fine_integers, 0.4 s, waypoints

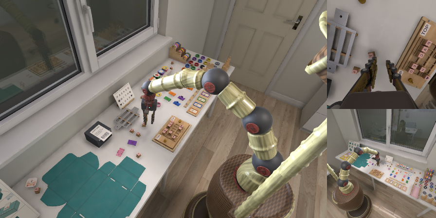R 694 160 81, -2 0 -100, -71 -70 2, 28. Base. Camera 21 688 1085, 50 -48 -72, -64 -77 7
69413,15962,8066,28863,-12115,-245,2760,0,0,0

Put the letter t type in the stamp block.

73258,17495,5739,29784,-9691,-145,2745,-5,-2,1
